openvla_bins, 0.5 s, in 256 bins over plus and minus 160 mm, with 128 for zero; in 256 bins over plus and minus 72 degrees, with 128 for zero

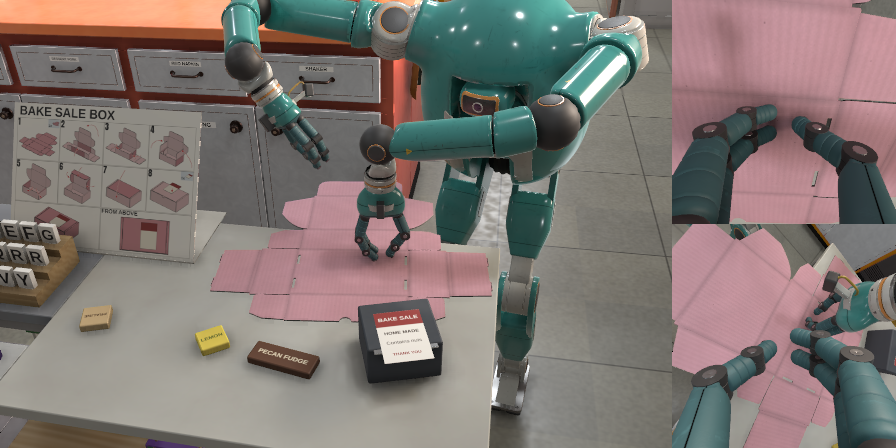R -40 -132 1412, 58 76 30, 39 7 -92, 12, tips 0 -15 146, 12 14 147, -12 14 147. L 91 52 1396, 5 83 55, 100 -1 -8, 14, tips 0 16 145, 12 -15 146, -12 -14 147. Base. Camera 1600, -5 -83 -55

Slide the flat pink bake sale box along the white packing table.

128 128 128 128 128 128 26 128 128 128 128 128 128 128 128 128 147 129 126 128 131 130 32 128 128 128 128 128 128 128 128 128 128 128 128
